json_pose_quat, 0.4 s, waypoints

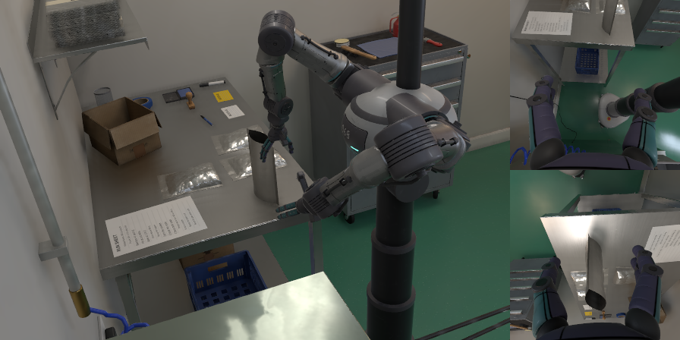R 195 -320 1145, 4 -17 -98, 100 5 3, 79, tips 0 -45 97, 8 45 98, -8 45 98. L 272 52 1217, -1 -77 -64, -100 2 -1, 83, tips 0 50 96, 8 -49 97, -8 -49 97. Camera 605 946 1900, -22 -83 -52, -94 31 -10
{"right": {"position": [0.195, -0.320, 1.145], "rotation": [0.072, 0.686, 0.722, -0.049], "gripper": 0.079, "thumb": [0.000, -0.045, 0.097], "index": [0.008, 0.045, 0.098], "middle": [-0.008, 0.045, 0.098]}, "left": {"position": [0.272, 0.052, 1.217], "rotation": [0.300, 0.631, -0.648, 0.302], "gripper": 0.083, "thumb": [0.000, 0.050, 0.096], "index": [0.008, -0.049, 0.097], "middle": [-0.008, -0.049, 0.097]}}

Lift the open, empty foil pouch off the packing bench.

{"right": {"position": [0.194, -0.344, 1.142], "rotation": [0.126, 0.881, 0.454, -0.038], "gripper": 0.078, "thumb": [0.000, -0.046, 0.096], "index": [0.008, 0.046, 0.096], "middle": [-0.008, 0.046, 0.096]}}
